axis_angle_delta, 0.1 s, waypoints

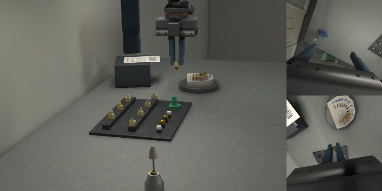R 661 -622 107, 0 0 -100, -96 28 0, 13. L 773 72 319, 0 0 -100, 0 -100 0, 110. Base. Camera 762 698 437, 0 -95 -31, -100 1 -4

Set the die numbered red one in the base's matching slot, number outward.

right position: -3.4 -2.7 -0.1; rotation: -0.72 0.14 -0.68 0.9; gripper: 0.0
left position: 0.0 0.1 0.0
base: 0.0 0.0 0.0
